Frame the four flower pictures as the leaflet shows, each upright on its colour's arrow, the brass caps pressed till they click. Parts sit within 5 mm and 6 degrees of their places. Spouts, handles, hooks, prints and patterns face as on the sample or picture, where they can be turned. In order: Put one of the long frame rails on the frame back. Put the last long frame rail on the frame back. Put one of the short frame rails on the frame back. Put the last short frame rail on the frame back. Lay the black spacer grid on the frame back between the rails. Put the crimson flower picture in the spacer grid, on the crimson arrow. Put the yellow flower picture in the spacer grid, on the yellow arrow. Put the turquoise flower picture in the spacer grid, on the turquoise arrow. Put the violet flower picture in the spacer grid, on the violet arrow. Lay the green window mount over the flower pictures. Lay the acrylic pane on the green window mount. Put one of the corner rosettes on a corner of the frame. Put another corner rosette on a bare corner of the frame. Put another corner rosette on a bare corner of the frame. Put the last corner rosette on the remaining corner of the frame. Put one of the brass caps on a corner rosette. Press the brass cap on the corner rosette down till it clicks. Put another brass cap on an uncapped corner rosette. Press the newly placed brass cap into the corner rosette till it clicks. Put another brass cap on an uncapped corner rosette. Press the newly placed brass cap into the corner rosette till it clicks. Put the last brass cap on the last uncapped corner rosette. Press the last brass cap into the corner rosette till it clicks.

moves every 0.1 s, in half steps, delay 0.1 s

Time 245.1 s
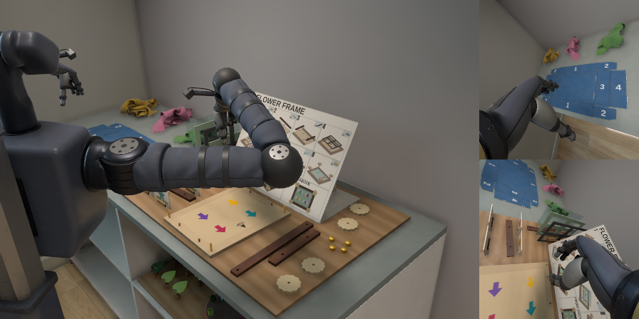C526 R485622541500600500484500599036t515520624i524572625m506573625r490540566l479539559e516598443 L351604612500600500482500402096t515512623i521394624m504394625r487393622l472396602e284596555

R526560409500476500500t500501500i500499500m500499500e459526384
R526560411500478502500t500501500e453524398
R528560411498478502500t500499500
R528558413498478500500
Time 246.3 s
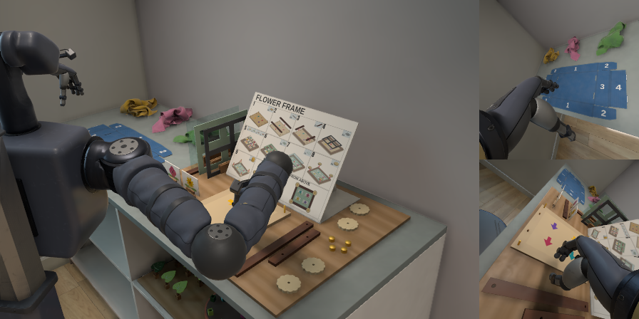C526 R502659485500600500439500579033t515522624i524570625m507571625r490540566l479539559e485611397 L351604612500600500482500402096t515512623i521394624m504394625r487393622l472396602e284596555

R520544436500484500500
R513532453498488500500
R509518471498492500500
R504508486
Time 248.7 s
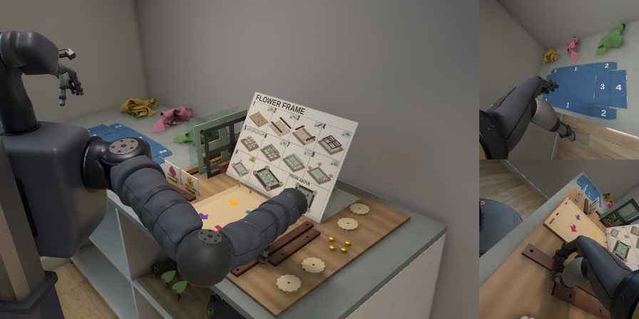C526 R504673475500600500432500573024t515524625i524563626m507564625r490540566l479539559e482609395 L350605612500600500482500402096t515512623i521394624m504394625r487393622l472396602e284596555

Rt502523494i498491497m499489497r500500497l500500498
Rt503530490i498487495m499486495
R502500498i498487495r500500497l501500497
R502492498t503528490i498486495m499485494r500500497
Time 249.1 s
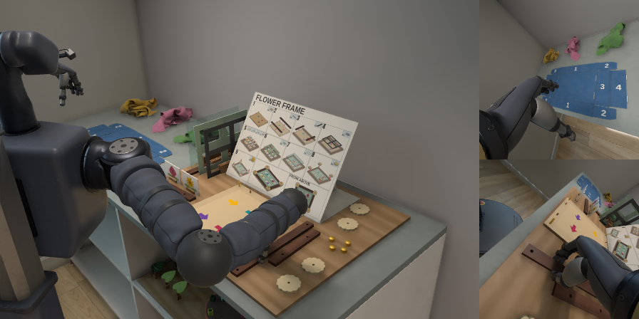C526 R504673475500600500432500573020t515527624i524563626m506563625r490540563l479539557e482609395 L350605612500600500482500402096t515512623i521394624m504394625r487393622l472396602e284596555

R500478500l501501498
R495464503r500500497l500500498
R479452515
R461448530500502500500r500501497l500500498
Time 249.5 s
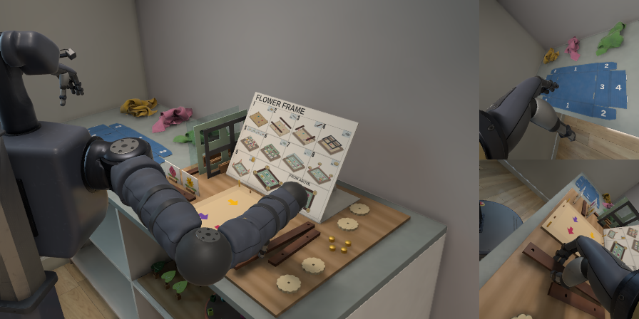C526 R503666476500600500432500573020t515527624i524563626m505562626r490540560l479540554e482607395 L351604612500600500482500402096t515512623i521394624m504394625r487393622l472396602e284596555

R446450550500504500500
R437458565500506500500e522492514
R441482568500508500500r500501498l500501498e531500523
R452504559500508500500
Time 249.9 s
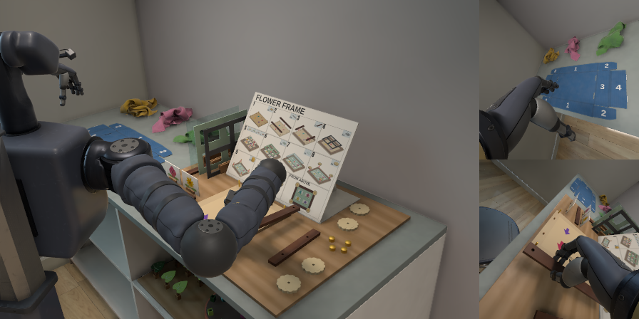C526 R491658488500600499435501576020t515527624i524563626m505562626r490541557l479540552e486605398 L351604612500600500482500402096t515512623i521394624m504394625r487393622l472396602e284596555

R474510535
Rt502528490r499501499l500501499
hold
R498498500502500500500
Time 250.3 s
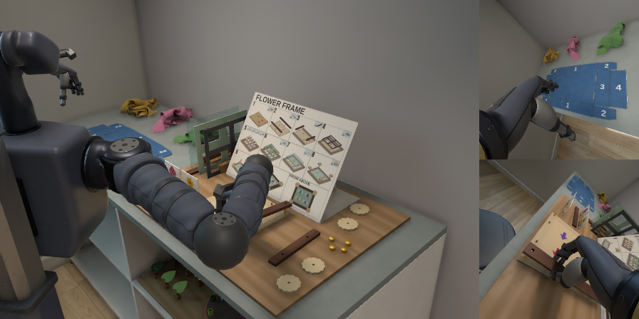C526 R487659493500600499436501577020t515527624i524562626m505562626r490542556l478542551e489605400 L351604612500600500482500402096t515512623i521394624m504394625r487393622l472396602e284596555

hold
R500494500
R502490500
R500488498
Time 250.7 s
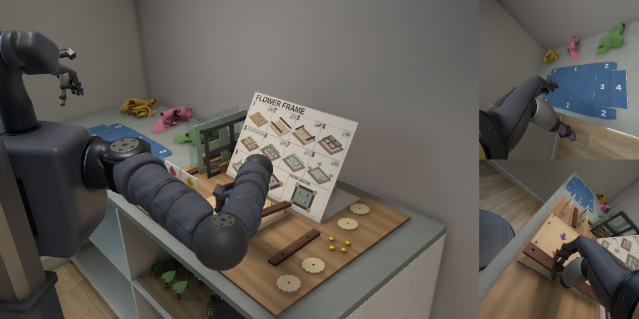C526 R487658493500600500436500577020t515527624i524562626m505562626r490542556l478542550e489605400 L351605612500600500482500402096t515512623i521394624m504394625r487393622l472396602e284596555

R500488498
R500492500
hold
hold
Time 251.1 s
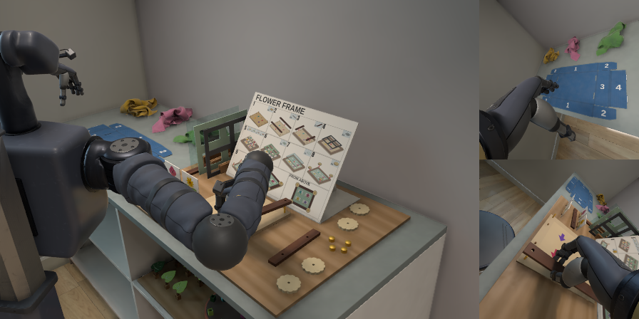C526 R487657493500600500436500577020t515527624i524562626m505562626r490542556l478542550e489604400 L351604612500600500482500402096t515512623i521394624m504394625r487393622l472396602e284596555

hold
R498514498509498495500
R498528498517498493500
R498530498515498494500t502528490m500485492r500501500
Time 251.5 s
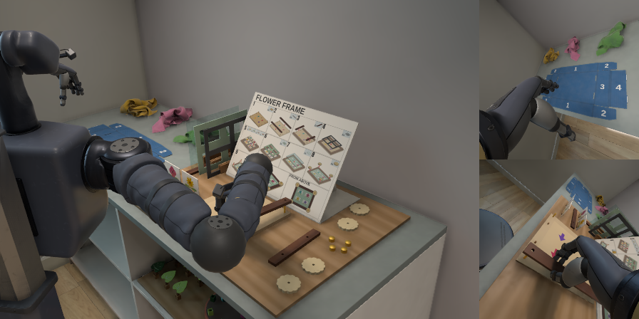C526 R487660493503600506436497576020t515527624i524562626m505562626r490542556l478542550e486606398 L351605612500600500482500402096t515512623i521394624m504394625r487393622l472396602e284596555

R498526498509500497500
R500520498
R500514500
R500508500
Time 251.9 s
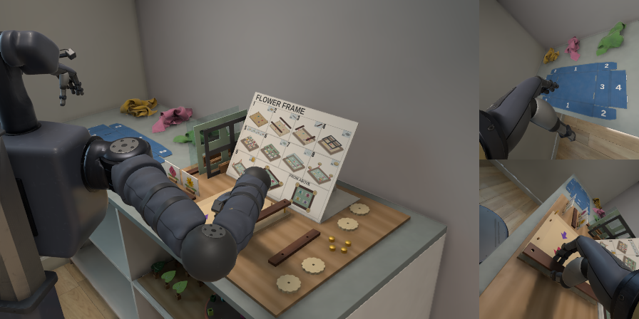C526 R487664493504599510436495576020t515527625i524562626m506562625r490543556l478542550e484607396 L351604612500600500482500402096t515512623i521394624m504394625r487393622l472396602e284596555

R500506500
hold
hold
hold
R500502500498500500500
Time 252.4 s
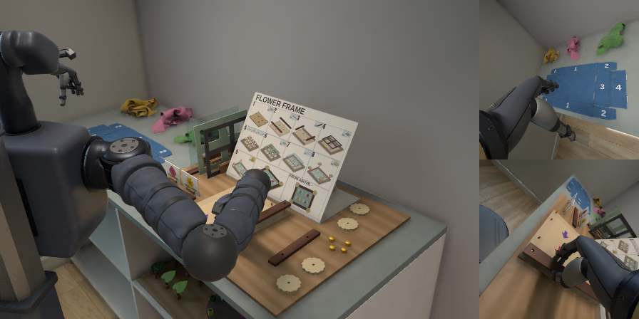C526 R487665493504599509436495576020t515527625i524562626m506562625r490543556l478542550e484607397 L351604612500600500482500402096t515512623i521394624m504394625r487393622l472396602e284596555

R500504500496500501500
hold
hold
hold
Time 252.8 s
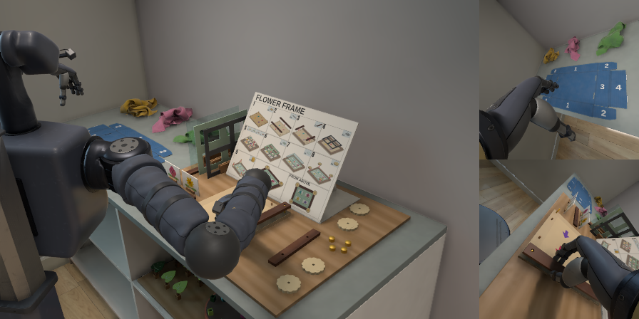C526 R487666493503600507436496576020t515527625i524562626m506562625r490543556l478542550e485607397 L351605612500600500482500402096t515512623i521394624m504394625r487393622l472396602e284596555

R500504498
R500508500
R502514500e500512502
R500520500e500512502
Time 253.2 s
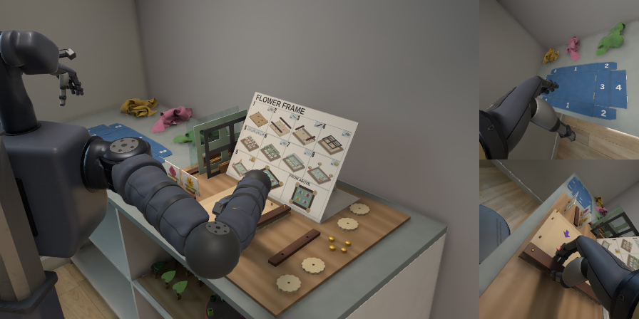C526 R487667493503600508436496576020t515527624i524562626m506562625r490543556l478542550e485608398 L351605612500600500482500402096t515512623i521394624m504394625r487393622l472396602e284596555

R500518498
R500512498t501521494i498490497m500488495
Rt500507498i499497499m500496498
Rt500499500i500501500m500501500
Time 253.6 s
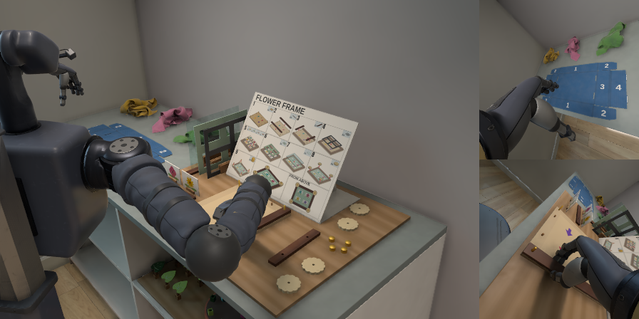C526 R487670493503600508436496576022t515526624i523563626m506563625r490543556l478542550e485609398 L351605612500600500482500402096t515512623i521394624m504394625r487393622l472396602e284596555

Rt500498500i500502500m499502500
Rt500497500i500503500m500503500
Rt500496500i500504500m500503500
Rt500496500i500507500m500506500r500498503l500499504
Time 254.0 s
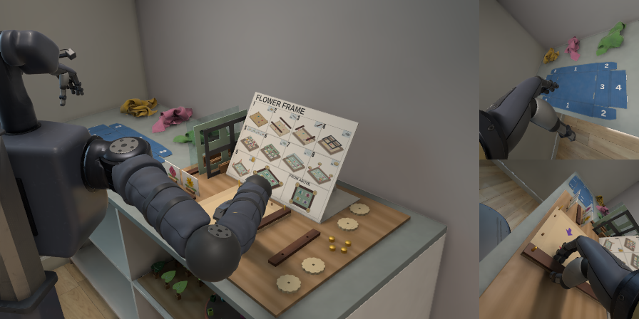C526 R487670493503600508436496576028t515523625i523567626m506566626r490543556l478542550e485609398 L351605612500600500482500402096t515512623i521394624m504394625r487393622l472396602e284596555

Rt500499500i500505500l500499503
Rr500498507l501498505
Ri500500499r500500504l501499502
R500498500r500500503l501498503
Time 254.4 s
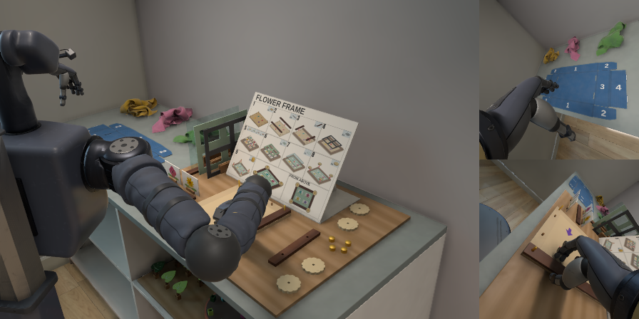C526 R487670493503600508436496576034t515522625i523571626m506571626r490541562l478540556e485609398 L351604612500600500482500402096t515512623i521394624m504394625r487393622l472396602e284596555

R500488500r500500502l501499503
R499478504r500500502
R497470520r500500502
R492466541500502500500r500500502l500500501
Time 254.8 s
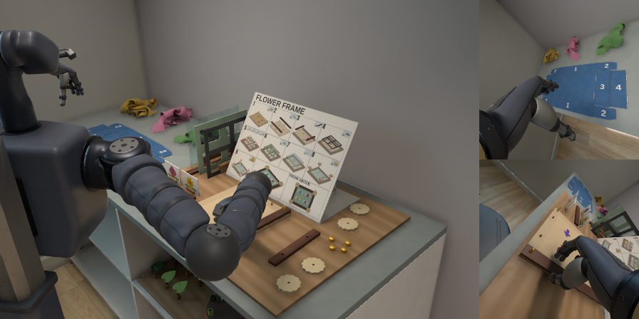C526 R487666494503600508436496576034t515522625i523571625m506571626r490541565l479539558e487608398 L351604612500600500482500402096t515512623i521394624m504394625r487393622l472396602e284596555

R489470573500504502500
R483478595500506502500e579492579
R476482604498510500500e581492591
R468480600498510500500e572492594
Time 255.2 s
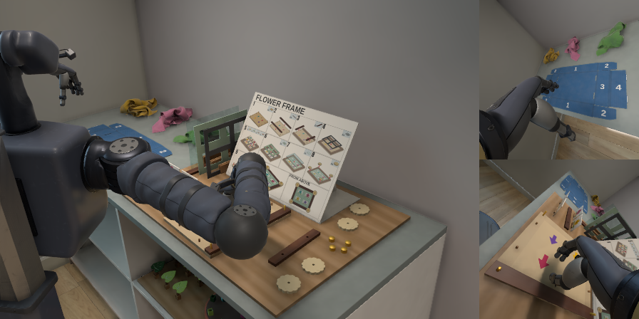C526 R484661512503600506439497579034t515522625i523571625m506571626r490541566l479538559e502606413 L351605612500600500482500402096t515512623i521394624m504394625r487393622l472396602e284596555

R457476595500512500500
R448476589500514500500
R436476585500516502500
R433474583500516502500
